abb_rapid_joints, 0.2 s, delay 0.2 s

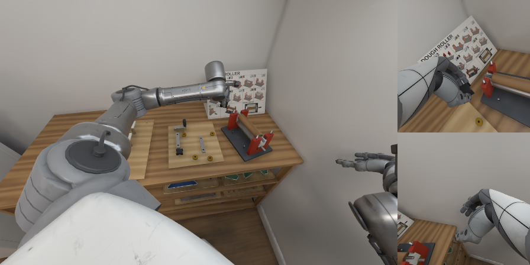R joints 27 35 -30 140 6 -101 111, 587 -186 308, 50 50 -71, 70 -71 -1, 50, tips 13 18 134, 25 84 135, 6 84 136, -11 84 132. L joints 47 58 -45 105 41 -76 73, 723 316 227, 4 -14 -99, -95 -32 0, 24, tips 15 -30 134, 25 -71 135, 7 -71 135, -12 -68 132. Torso joints 850. Base. Head 36 47. Camera 120 48 688, 55 40 -73, 59 -81 0
T_ROB_R: MoveAbsJ [27.0,35.4,-30.1,140.3,6.1,-101.3,111.0], vmax, fine, tool0;
T_ROB_R: g_MoveTo 49.7;
T_ROB_R: Set_thumb [13.2,17.9,133.8];
T_ROB_R: Set_index [25.1,83.7,135.5];
T_ROB_R: Set_middle [6.4,83.9,135.6];
T_ROB_R: Set_ring [-11.1,84.4,131.6];
T_ROB_L: MoveAbsJ [47.0,57.6,-45.3,104.7,41.1,-75.8,73.3], vmax, fine, tool0;
T_ROB_L: g_MoveTo 24.1;
T_ROB_L: Set_thumb [15.3,-30.4,134.0];
T_ROB_L: Set_index [24.9,-70.7,135.1];
T_ROB_L: Set_middle [6.7,-70.6,135.1];
T_ROB_L: Set_ring [-11.7,-67.8,131.6];
Set_torso [850.0];
Set_base [0.0,0.0,0.0];
Set_head [36.1,46.9];

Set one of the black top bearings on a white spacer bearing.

T_ROB_R: MoveAbsJ [26.8,35.4,-30.1,140.3,6.1,-101.2,111.0], vmax, fine, tool0;
T_ROB_R: g_MoveTo 49.5;
T_ROB_R: Set_thumb [13.4,17.8,133.8];
T_ROB_R: Set_index [25.3,83.2,135.5];
T_ROB_R: Set_middle [6.4,84.0,135.6];
T_ROB_R: Set_ring [-11.2,84.3,131.6];
T_ROB_L: MoveAbsJ [56.8,41.6,-50.5,88.2,31.5,-93.3,95.9], vmax, fine, tool0;
T_ROB_L: g_MoveTo 9.1;
T_ROB_L: Set_thumb [16.3,-51.3,127.9];
T_ROB_L: Set_index [23.6,-59.8,132.0];
T_ROB_L: Set_middle [6.4,-65.1,133.1];
T_ROB_L: Set_ring [-11.3,-63.3,130.0];
Set_head [36.0,46.9];
